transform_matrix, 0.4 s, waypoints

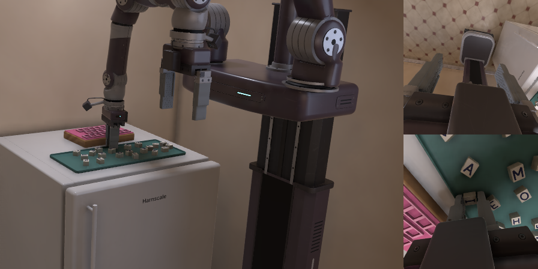R 113 -558 24, 0 -1 -100, 21 98 0, 25. L 391 134 321, 0 0 -100, 0 -100 0, 94. Base. Camera 1075 960 554, -65 -72 -26, -76 65 8
right matrix: -0.978 0.207 0.000 0.113 0.207 0.978 -0.005 -0.558 -0.001 -0.005 -1.000 0.024; gripper: 0.025
left matrix: 1.000 0.000 -0.002 0.391 0.000 -1.000 0.001 0.134 -0.002 -0.001 -1.000 0.321; gripper: 0.094
base: 0.000 0.000 0.000

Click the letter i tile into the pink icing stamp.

right matrix: -0.978 0.207 0.000 0.112 0.207 0.978 -0.005 -0.558 -0.001 -0.005 -1.000 0.024; gripper: 0.000
left matrix: 1.000 0.000 -0.001 0.391 0.000 -1.000 0.000 0.134 -0.001 0.000 -1.000 0.321
